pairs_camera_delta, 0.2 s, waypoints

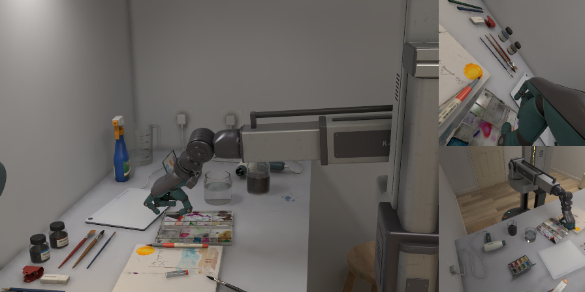R -130 181 1372, 12 86 49, -98 2 20, 29, tips 16 15 108, 16 81 108, 7 36 87, -9 31 78, -18 32 71. Camera 624, -2 -96 -29

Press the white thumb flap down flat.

position x=-11 y=+15 z=+12 rotation rx=+0.4 ry=-1.3 rz=+2.7 grip=+1 thumb thumb_x=+0 thumb_y=+0 thumb_z=+0 index index_x=+0 index_y=+0 index_z=+0 middle middle_x=+0 middle_y=+0 middle_z=+0 ring ring_x=+0 ring_y=+0 ring_z=-1 little little_x=+1 little_y=+0 little_z=+0
